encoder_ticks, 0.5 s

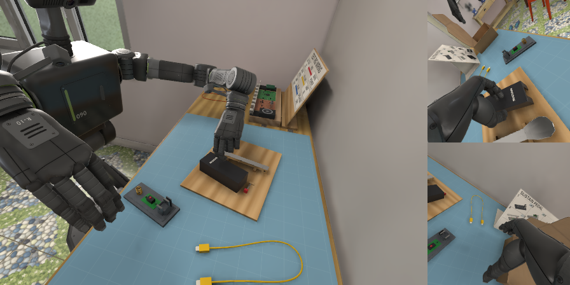R joints 106 63 -59 114 -101 99 -134, 476 -289 236, 0 0 -100, 100 0 0, 96, tips 15 -12 123, 21 106 124, 4 106 125, -13 107 122, -28 104 102. L joints 91 31 -67 80 100 -76 -45, 571 74 87, 11 0 -99, -2 100 0, 27, tips 15 -26 124, 24 -67 125, 7 -67 125, -10 -40 66, -21 -39 59. Torso joints 184. Base. Camera 725 -391 495, -30 73 -61, 91 42 5
3254,2761,1381,3341,902,3174,528,96,15,-12,123,21,106,124,4,106,125,-13,107,122,-28,104,102,3079,2398,1287,2955,3188,1188,1537,27,15,-26,124,24,-67,125,7,-67,125,-10,-40,66,-21,-39,59,184,0,0,2048

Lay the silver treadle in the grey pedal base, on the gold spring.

3254,2762,1381,3342,902,3174,528,96,15,-12,123,21,106,124,4,106,125,-13,107,122,-28,104,102,3080,2388,1295,2767,3226,1142,1316,26,15,-26,124,24,-67,125,7,-67,125,-10,-40,66,-21,-39,59,185,0,0,2048
